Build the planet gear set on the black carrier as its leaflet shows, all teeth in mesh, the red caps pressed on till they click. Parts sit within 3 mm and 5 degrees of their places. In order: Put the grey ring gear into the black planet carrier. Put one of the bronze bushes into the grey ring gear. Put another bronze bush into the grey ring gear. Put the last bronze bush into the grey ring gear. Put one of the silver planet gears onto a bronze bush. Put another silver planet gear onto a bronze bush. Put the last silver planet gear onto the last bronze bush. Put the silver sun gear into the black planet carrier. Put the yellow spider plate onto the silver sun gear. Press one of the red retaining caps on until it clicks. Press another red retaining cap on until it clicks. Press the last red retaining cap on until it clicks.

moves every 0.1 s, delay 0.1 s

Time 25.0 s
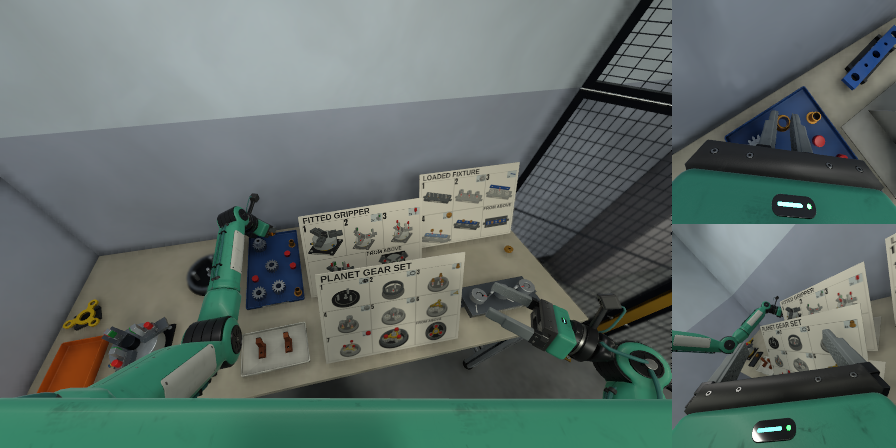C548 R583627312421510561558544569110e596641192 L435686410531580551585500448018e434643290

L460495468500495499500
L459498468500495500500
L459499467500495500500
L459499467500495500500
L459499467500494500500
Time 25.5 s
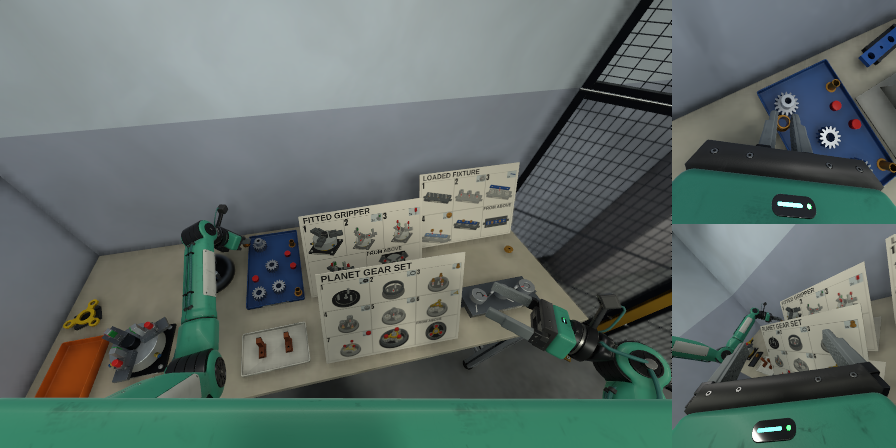C548 R584627312421510561558544569110e597641193 L411685391526580555591500458018e427650275

L460499468500494500500e484507475
L460499468500495500500e482505475
L459498467500495500500
L459498467500495500500
L460499467500495500500
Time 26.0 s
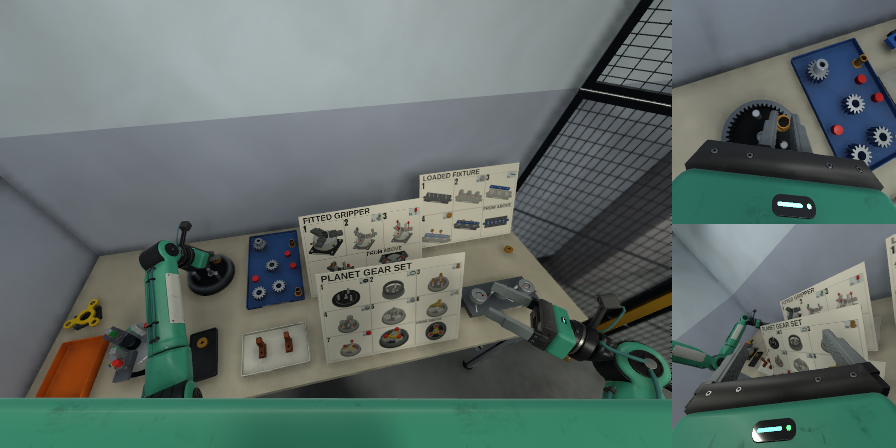C548 R584627312421510561558543569110e597641193 L391684375521580557594500466018e419653261

L459499467500494500500
L461499469500494500500
L471505477
L481511485500498500500
L492508493
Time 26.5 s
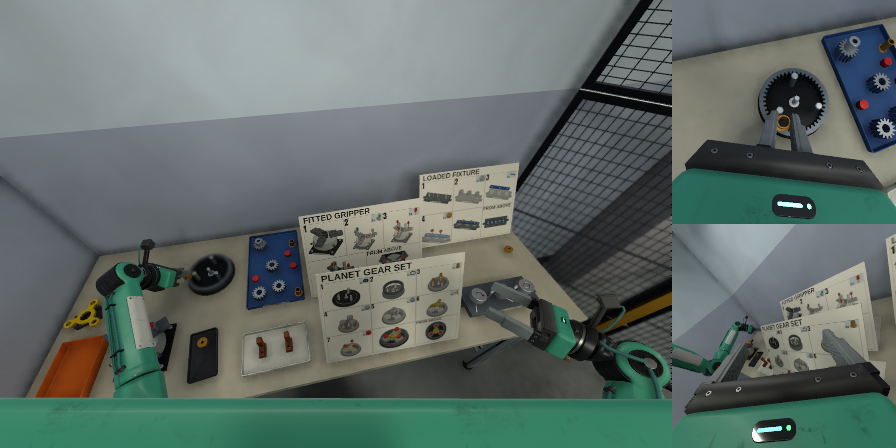C548 R584627312421510561558543569110e597641193 L373687361516580558597500474018e414654252

L499502497
hold
hold
L503500509
L505501518
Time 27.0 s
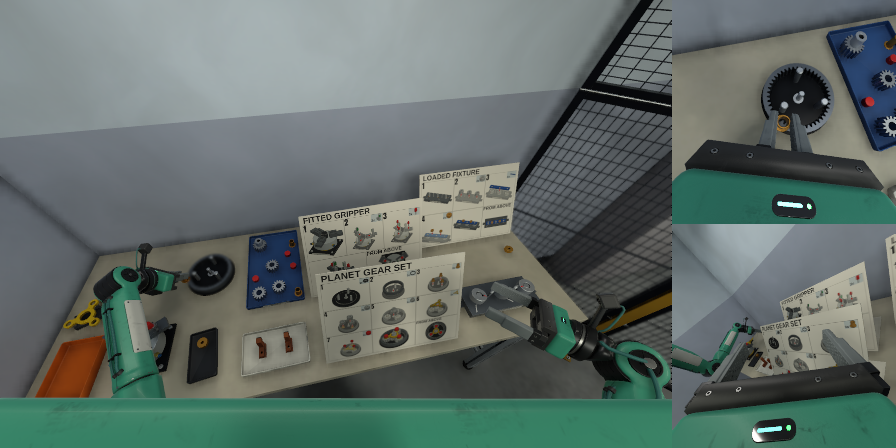C548 R584627312421510561558543569110e597641193 L373687363516580558597500474018e414654253

L506503519
L505505514
L502506507e498499505
L500506501
L500504498
